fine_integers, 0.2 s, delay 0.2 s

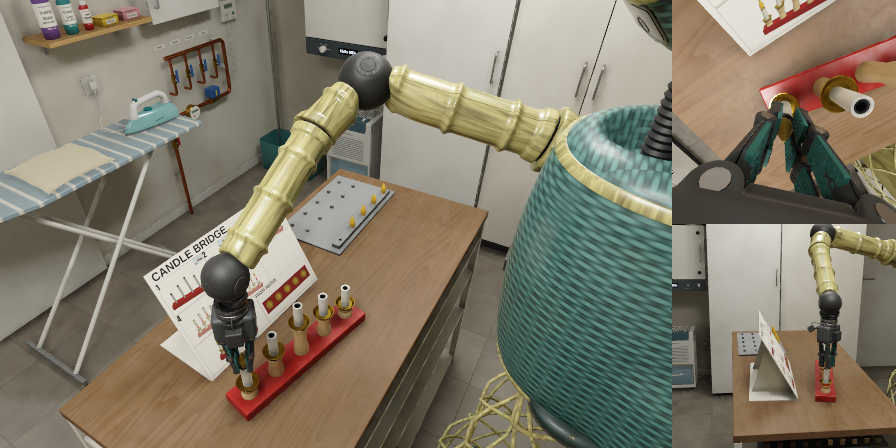R 622 309 153, 0 1 -100, -76 -65 0, 15. Base. Camera 142 716 947, 42 -69 -60, -86 -51 -1
62250,30864,15305,-28453,13192,73,1484,0,0,0

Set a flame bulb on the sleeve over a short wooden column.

62266,30855,15076,-20371,23908,55,0,0,0,0
